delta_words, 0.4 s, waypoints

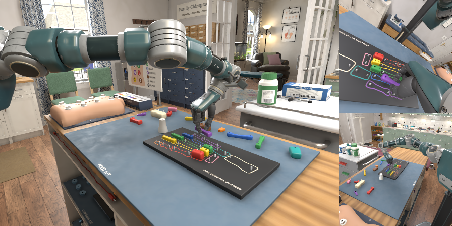R 112 286 703, -3 100 0, -91 -2 -42, 1, tips 15 36 124, 16 59 125, 7 45 63, -10 43 56, -22 41 51. Base. Camera 362, -1 30 95, 100 4 0

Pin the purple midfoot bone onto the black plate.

R right 28 down 19 near 10 tipnear 1 ccw 5 tipright 1 close 1t501512496i502487496m500500500r500500500l501499500 B500500500
